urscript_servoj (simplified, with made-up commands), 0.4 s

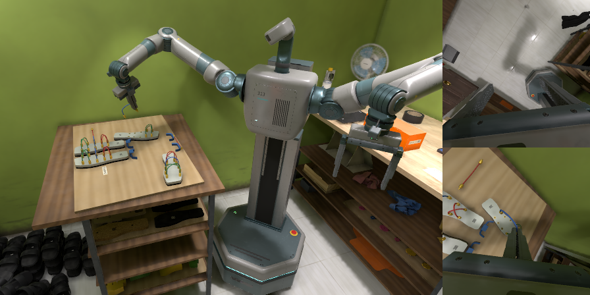R joints 35 116 -51 107 97 -99 102, 198 -726 225, -45 -15 -88, -87 29 39, 3. L joints -21 128 28 117 122 -76 39, 472 380 319, 0 0 -100, 0 -100 0, 128. Torso joints 682. Base. Camera 1315 276 833, -79 -34 -51, -42 91 4
right: servoj([0.6101, 2.0317, -0.8834, 1.8744, 1.6919, -1.7199, 1.7873])
right: rq_move(249)
left: servoj([-0.3705, 2.2278, 0.4842, 2.0448, 2.1326, -1.3284, 0.6861])
left: rq_move(0)
set_torso([0.682])
set_base([0.000, 0.000, 0.0000])

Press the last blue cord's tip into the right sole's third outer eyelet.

right: rq_move(255)
set_base([0.000, 0.000, 0.0002])
